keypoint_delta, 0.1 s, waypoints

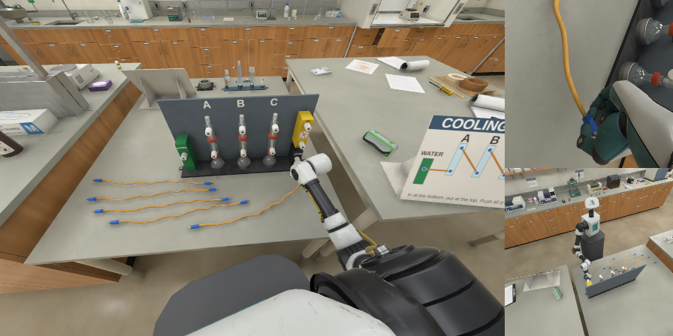R 250 656 493, 51 78 36, -85 39 36, 3, tips 19 33 107, 18 57 108, 7 45 63, -10 43 56, -22 42 51. Base. Head -19 49. Camera 708, 0 77 64, 100 -1 0

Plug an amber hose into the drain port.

R508499511481505520487503508t498508494i502488493m500500500r500500500l501500501 B500500500 E496500
